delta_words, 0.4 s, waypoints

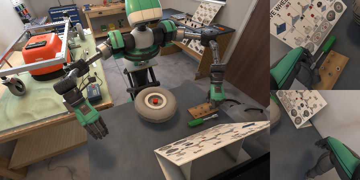R -203 496 305, 0 100 0, 74 0 -68, 95, tips 15 -8 124, 21 102 126, 4 102 125, -12 103 122, -27 100 104. L 402 619 486, 0 100 -1, 11 1 99, 12, tips 17 -28 107, 17 -66 108, 6 -43 74, -10 -40 66, -21 -40 59. Base. Camera 690, -5 69 73, 100 7 0

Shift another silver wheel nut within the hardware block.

R right 0 open 1t500499500i500501499m500500500l500501499 L left 12 down 17 away 27 cw 5 open 1t499500500i500500500m500500500r500500500l500500500 B500500500
